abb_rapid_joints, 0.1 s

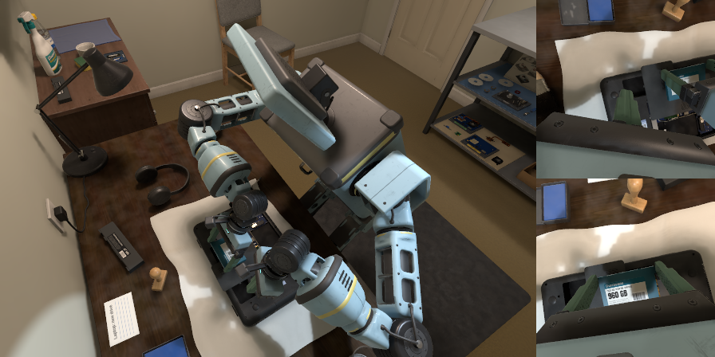R joints 136 1 -103 102 -110 84 103, 499 61 90, 50 -5 -87, 0 -100 6, 99. L joints 94 54 -47 131 -109 96 41, 478 215 130, 37 -19 -91, -42 -91 1, 0. Torso joints 299. Base. Camera 620 496 923, -36 -55 -75, -85 53 2
T_ROB_R: MoveAbsJ [135.8,0.8,-103.3,101.6,-109.7,83.8,102.9], vmax, fine, tool0;
T_ROB_R: g_MoveTo 98.7;
T_ROB_L: MoveAbsJ [93.8,53.8,-47.1,130.9,-108.8,95.7,40.8], vmax, fine, tool0;
T_ROB_L: g_MoveTo 0.0;
Set_torso [299.1];
Set_base [0.0,0.0,0.0];

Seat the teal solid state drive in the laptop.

T_ROB_R: MoveAbsJ [136.1,0.8,-103.2,102.2,-109.7,84.1,103.4], vmax, fine, tool0;
T_ROB_R: g_MoveTo 88.9;
T_ROB_L: MoveAbsJ [93.8,54.1,-47.0,131.6,-108.7,95.8,41.3], vmax, fine, tool0;
Set_base [-5.4,0.0,0.0];
